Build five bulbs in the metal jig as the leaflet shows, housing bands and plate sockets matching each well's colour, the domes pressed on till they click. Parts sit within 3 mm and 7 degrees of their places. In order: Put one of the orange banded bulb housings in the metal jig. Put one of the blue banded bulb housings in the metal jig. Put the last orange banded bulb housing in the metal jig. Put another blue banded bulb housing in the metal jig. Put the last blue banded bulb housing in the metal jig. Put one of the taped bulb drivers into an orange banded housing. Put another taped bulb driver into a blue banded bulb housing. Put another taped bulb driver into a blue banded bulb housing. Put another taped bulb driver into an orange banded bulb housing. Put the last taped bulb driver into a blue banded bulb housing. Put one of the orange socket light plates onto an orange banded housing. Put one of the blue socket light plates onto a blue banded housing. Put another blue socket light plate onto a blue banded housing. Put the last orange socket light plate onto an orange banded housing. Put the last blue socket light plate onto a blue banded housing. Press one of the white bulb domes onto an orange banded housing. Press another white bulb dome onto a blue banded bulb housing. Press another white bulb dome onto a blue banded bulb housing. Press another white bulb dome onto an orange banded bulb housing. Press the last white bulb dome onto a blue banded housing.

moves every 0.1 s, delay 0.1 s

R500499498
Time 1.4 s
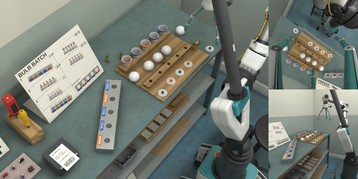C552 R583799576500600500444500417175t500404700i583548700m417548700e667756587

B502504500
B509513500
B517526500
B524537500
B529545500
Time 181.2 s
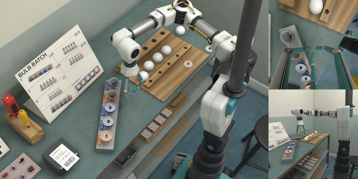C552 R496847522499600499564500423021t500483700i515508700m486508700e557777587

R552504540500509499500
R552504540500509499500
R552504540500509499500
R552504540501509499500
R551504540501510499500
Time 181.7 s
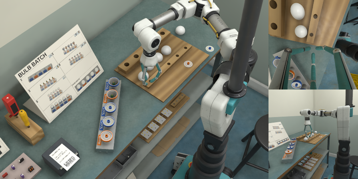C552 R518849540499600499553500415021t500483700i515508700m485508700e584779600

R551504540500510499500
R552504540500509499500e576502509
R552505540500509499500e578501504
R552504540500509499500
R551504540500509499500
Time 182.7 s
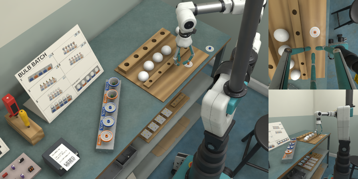C552 R562854576500600500527500404021t500483700i515508700m485508700e648781597

R533507526500506500500
R521510516500504499500
R510509507
R503507501
hold
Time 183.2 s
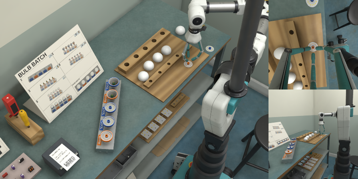C552 R571858584500600499521499402021t500483700i515508700m485508700e659781592

R500500499501500500500
hold
hold
R500499498
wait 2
R500508498
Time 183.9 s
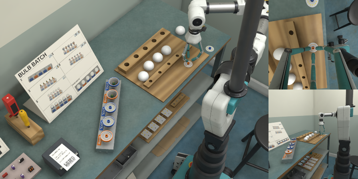C552 R571858584500600500521500402021t500483700i515508700m485508700e659781592

R499518498
R499522498
R500519498
R501512498
hold
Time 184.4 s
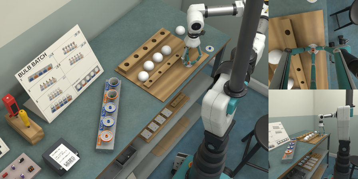C552 R571866584501600500521500402021t500483700i515508700m485508700e658782593

hold
hold
Rt500505500i495498500m504498500
hold
Rt500505500i495497500m505497500
Rt500501500i496497500m504497500
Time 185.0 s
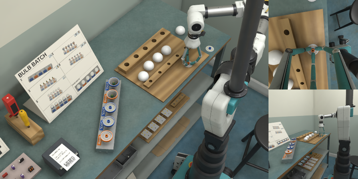C552 R571866584500600500521500402013t500487700i510506699m489507699e659782592

Ri496497500m500499500
Rt500502499i498499499m502499499
Rt500507497i494497497m507497497
Rt500509497i492496496m510495496
R500500499i492495497
Rt500507498
Rm508495497
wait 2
R495492495500499500500
R487485490500498500500
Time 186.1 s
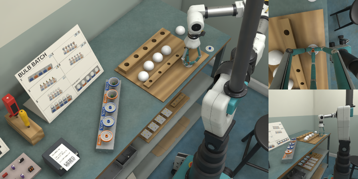C552 R571866584500600500521500402009t500488699i508505699m490506699e658782593

R471482481500495500500
R457484471500493500500e451498522
R446486465500491500500e437497525
R442487462500491500500e430496523
R442487461500491500500e427499518
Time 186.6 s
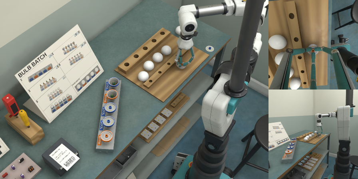C552 R556860574500600500530500405009t500488699i509505699m490506699e636782601

R442487461500491500500e424499512
R442487461500491500500e425499507
R442488461500491501500e426497501
R442488461500491501500
R442487461500491501500
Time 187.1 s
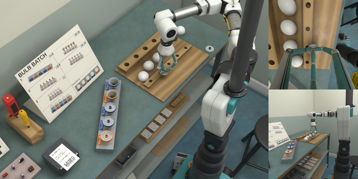C552 R531855558501600500542499409009t500488699i509505699m490506699e602780604

R442487461500490501500
R442487461500490501500
R442488462500490501500
R443488462500491501500e438493475
R443487462500491501500
